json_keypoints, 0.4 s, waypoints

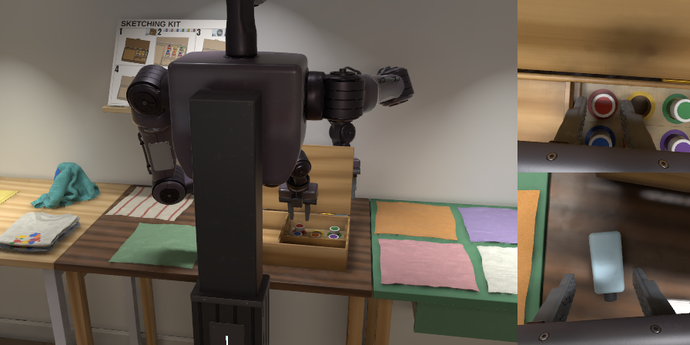R 517 -231 85, -17 -4 -98, -22 97 0, 62. L 357 -110 79, 34 -1 -94, -4 -100 0, 36. Base. Camera -1165 -255 814, 92 16 -36, 17 -99 -1
{"right": {"points": [536.9, -226.8, 203.1, 525.8, -271.5, 84.8, 507.4, -191.2, 84.9]}, "left": {"points": [315.5, -108.0, 191.4, 355.7, -137.9, 78.8, 357.8, -81.5, 78.7]}, "base": [0.0, 0.0, 0.000]}

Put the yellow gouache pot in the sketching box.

{"right": {"points": [536.9, -226.7, 203.0, 525.8, -271.4, 84.8, 507.4, -191.1, 84.9]}, "left": {"points": [315.4, -108.5, 198.8, 355.4, -138.2, 86.0, 357.5, -81.9, 86.1]}, "base": [0.0, 0.1, 0.000]}
